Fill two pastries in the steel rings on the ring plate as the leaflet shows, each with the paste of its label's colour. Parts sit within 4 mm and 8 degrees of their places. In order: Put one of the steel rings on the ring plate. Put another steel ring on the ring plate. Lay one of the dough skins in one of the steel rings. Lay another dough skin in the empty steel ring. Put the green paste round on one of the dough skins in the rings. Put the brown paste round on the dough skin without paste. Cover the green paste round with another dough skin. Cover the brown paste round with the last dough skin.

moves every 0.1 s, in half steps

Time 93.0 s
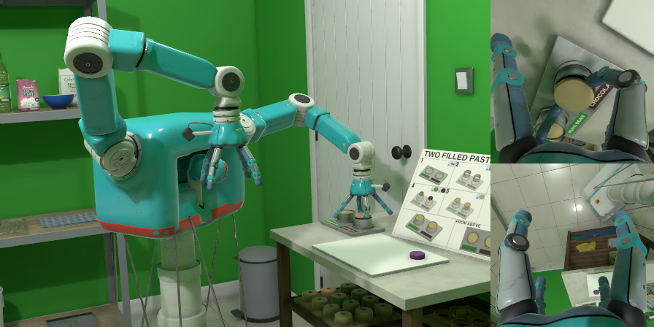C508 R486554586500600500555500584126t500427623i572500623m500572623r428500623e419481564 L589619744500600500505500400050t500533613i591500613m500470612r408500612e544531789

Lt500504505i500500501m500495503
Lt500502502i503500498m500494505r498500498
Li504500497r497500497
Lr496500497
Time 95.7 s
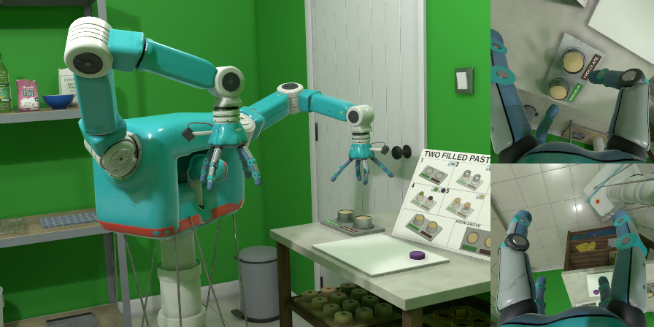C508 R486554586500600500555500584126t500427623i572500623m500572623r428500623e419481564 L589590744500600500505500400060t500536617i596500609m500463617r404500608e537521792

done
